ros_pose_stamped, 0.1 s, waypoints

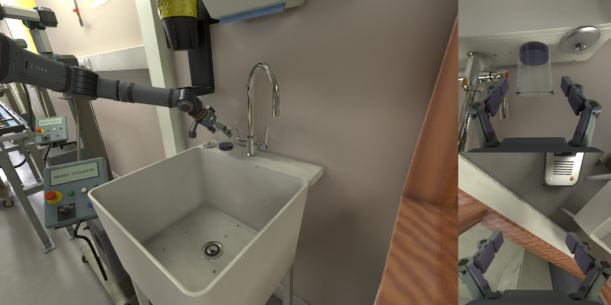R 308 -302 1219, 0 0 -100, 0 100 0, 106. L 477 730 940, 42 54 -72, -78 62 1, 92. Camera 631 -144 1227, -13 91 -40, 99 12 -6
right_pose: {position: {x: 0.3077, y: -0.3016, z: 1.2188}, orientation: {x: 0.000, y: -1.000, z: 0.000, w: 0.001}}
right_gripper: {position: 0.1059}
left_pose: {position: {x: 0.4775, y: 0.7303, z: 0.9396}, orientation: {x: -0.403, y: 0.836, z: 0.165, w: 0.333}}
left_gripper: {position: 0.0923}

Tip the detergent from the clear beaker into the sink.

right_pose: {position: {x: 0.3077, y: -0.3016, z: 1.2187}, orientation: {x: 0.000, y: -1.000, z: 0.000, w: 0.001}}
left_pose: {position: {x: 0.4865, y: 0.7431, z: 0.9249}, orientation: {x: -0.333, y: 0.861, z: 0.139, w: 0.358}}
